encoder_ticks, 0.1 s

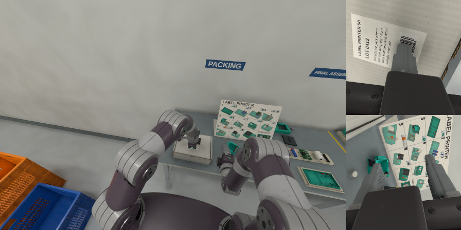R joints 2 4 82 101 1 -77 -90, 442 -204 191, 94 -4 -34, 34 -1 94, 66. L joints -27 42 34 73 -4 15 -62, 505 -33 99, 25 -11 -96, -97 2 -25, 0. Torso joints 782. Base. Camera 20 14 861, 69 13 -71, 19 -98 0
2069,2090,2985,3198,2055,1169,1020,66,1742,2526,2432,2882,2006,2224,1346,0,782,0,0,2048

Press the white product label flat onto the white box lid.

2069,2089,2985,3199,2055,1169,1020,65,1742,2508,2430,2894,2009,2233,1343,0,782,0,0,2048
